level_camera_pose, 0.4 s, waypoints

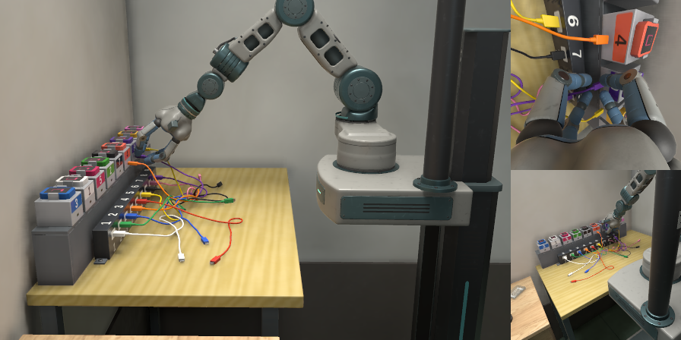R -299 351 1417, -70 71 2, -49 -50 72, 26, tips 0 -23 158, 22 0 158, 0 22 157, -23 0 158. Base. Camera 479, 0 27 96, 100 0 0
R425588604430571502451450572026t500500500i500500500m500500500r500500500 B500500500

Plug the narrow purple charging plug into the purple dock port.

R426587604430571502451450572015t500507500i494500500m500495500r506500500
